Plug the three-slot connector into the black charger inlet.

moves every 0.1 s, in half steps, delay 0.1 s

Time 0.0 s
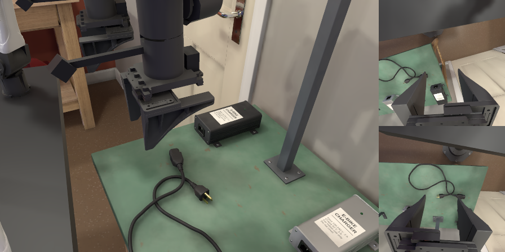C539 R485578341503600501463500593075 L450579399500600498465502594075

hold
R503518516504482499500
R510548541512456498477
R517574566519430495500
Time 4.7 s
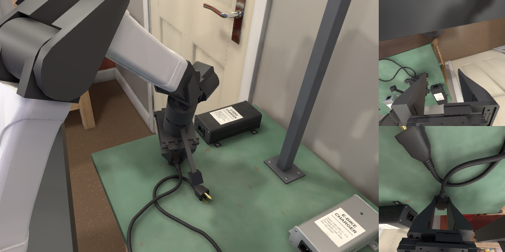C539 R497630378489590542401494487026 L450579399500600498465502594075

R512470540508598491500
R516478549510602490500
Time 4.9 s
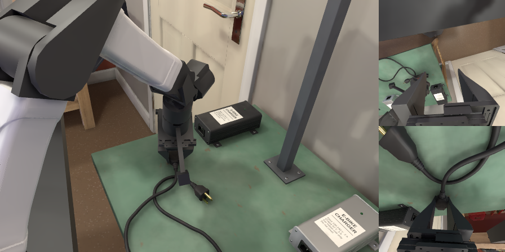C539 R496629380497591542400495505027 L450579399500600498465502594075

R521484555511606488500
R525486557512606490500
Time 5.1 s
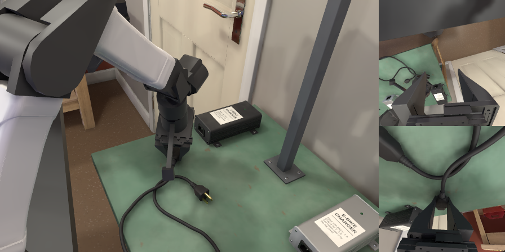C539 R496629382508590542403497525027 L450579399500600498465502594075

R528486560514604489500
R530488563515602490500
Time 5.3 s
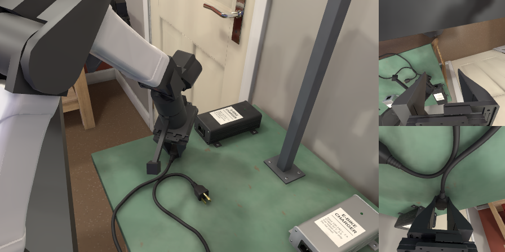C539 R497629385518590540411498545027 L450579399500600498465502594075

R529494564512598490500
R525504557509594492500
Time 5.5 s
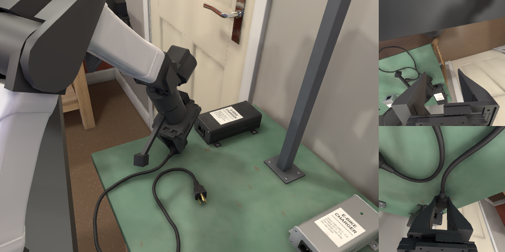C539 R498627389528588538422499562027 L450579399500600498465502594075

R520512543506584495500
R516514526500572497500
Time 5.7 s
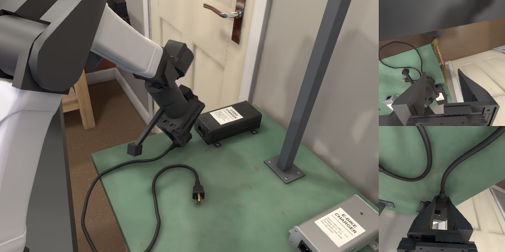C539 R500627393536587535434498575027 L450579399500600498465502594075

R512514511499554498500
hold
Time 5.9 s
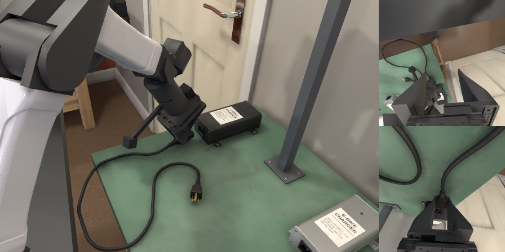C539 R500628395541586530445497583027 L450579399500600498465502594075

hold
hold
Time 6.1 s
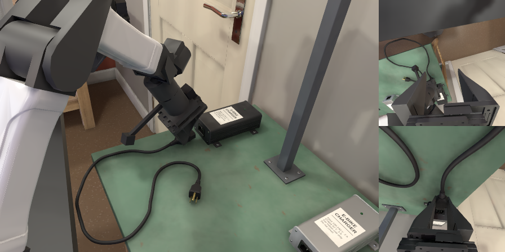C539 R501628394542586527450498587027 L450579399500600498465502594075

hold
hold
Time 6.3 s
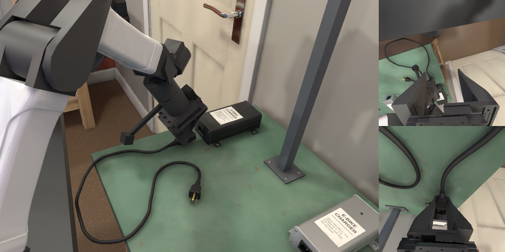C539 R501628394543587526452498587027 L450579399500600498465502594075

hold
hold
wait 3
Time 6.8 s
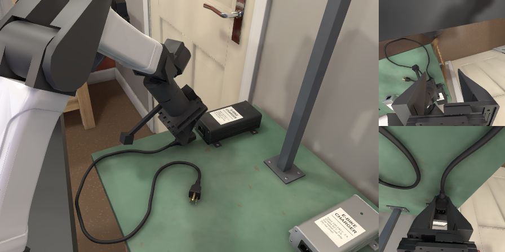C539 R501628394543587526452498588027 L450579399500600498465502594075

R508506509501506504500
R513504513503506507500
R517502517505506509500
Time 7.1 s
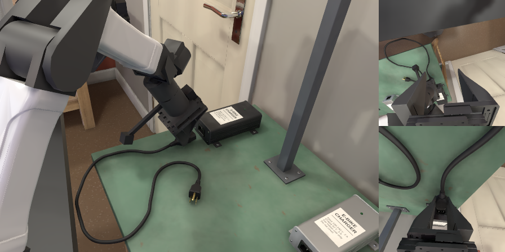C539 R502628394543587525453498588027 L450579399500600498465502594075

R519500520
R522502521504502505500
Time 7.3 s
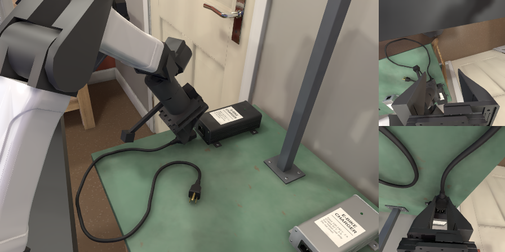C539 R502627396542587527453496588027 L450579399500600498465502594075

R526504520503502503500
R526504520503502500500
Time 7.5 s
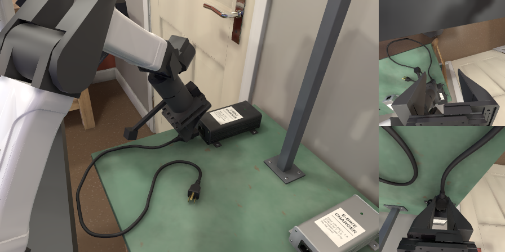C539 R504626397542586527454495588027 L450579399500600498465502594075

R529504520504502499500
R532502520506502495500
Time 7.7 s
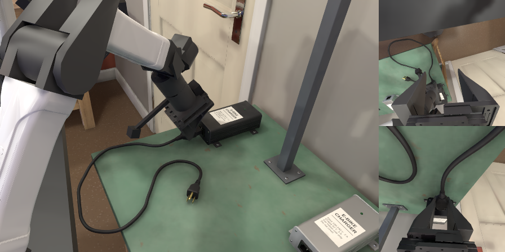C539 R506626398543586528454494589027 L450579399500600498465502594075

R534502516505502493500
R534510501502504493500
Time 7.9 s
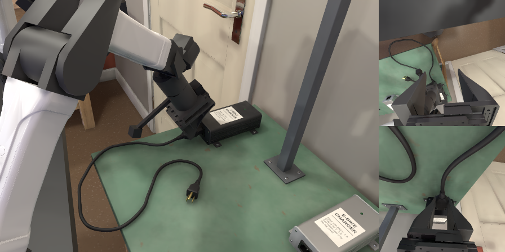C539 R506626398543586528454494589027 L450579399500600498465502594075

R536518487499506493500
R537518475497508493500
